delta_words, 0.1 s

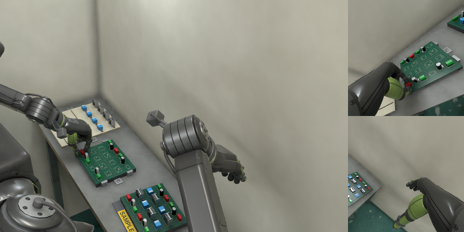R 111 631 616, 0 100 0, 74 0 68, 96, tips 15 -12 123, 21 106 124, 4 106 125, -13 107 122, -28 104 102. L -252 905 1022, 3 100 1, -80 3 -61, 2, tips 15 -35 124, 16 -59 125, 7 -45 63, -10 -43 56, -22 -41 51. Base. Camera 940, 3 59 81, 100 -6 0

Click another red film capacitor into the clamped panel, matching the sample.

R right 0 tipaway 0 L up 3 tipaway 0 open 2t500502500i500500500m500502503r500500503l501501503 B500500500
